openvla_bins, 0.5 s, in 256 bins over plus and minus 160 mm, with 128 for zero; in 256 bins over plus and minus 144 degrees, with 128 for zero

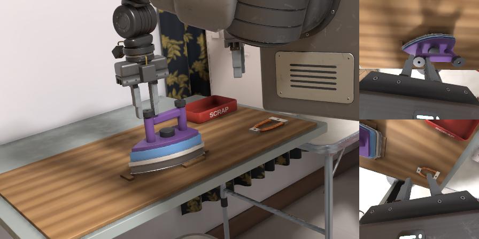R 158 -129 1217, 11 94 31, 28 -33 90, 40. L -75 -19 1062, 10 94 31, 89 -23 40, 28. Base. Camera 1237, -10 -94 -31

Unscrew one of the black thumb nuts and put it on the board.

128 128 128 128 128 128 92 128 128 128 132 167 141 99 128 128 128
